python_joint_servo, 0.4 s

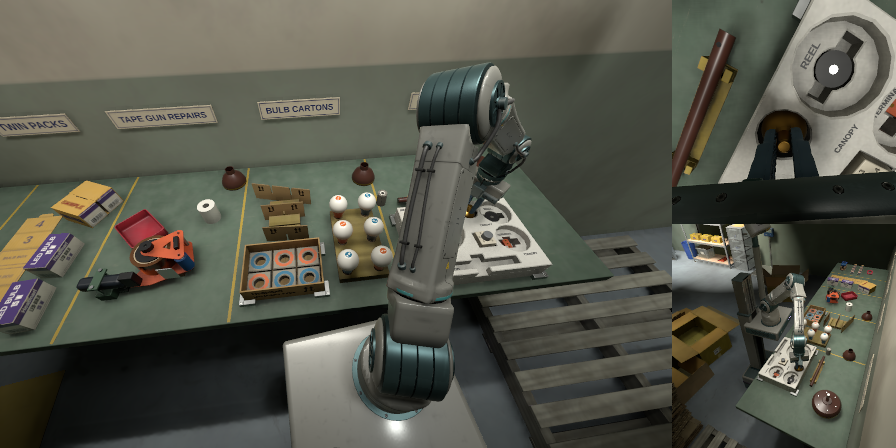R joints 20 40 -38 97 31 53 -9, 426 -386 77, 1 1 -100, -88 -47 -1, 15. Torso joints 513. Base. Camera -3 133 668, 60 -13 -79, -22 -98 0
arm.servo_j([0.344, 0.702, -0.669, 1.700, 0.535, 0.930, -0.151])
arm.gripper.move(0.015)
torso.move(0.513)
base.move(0.000, 0.000, 0.000)

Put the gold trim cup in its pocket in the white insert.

arm.servo_j([0.346, 0.705, -0.667, 1.700, 0.537, 0.928, -0.152])
arm.gripper.move(0.029)
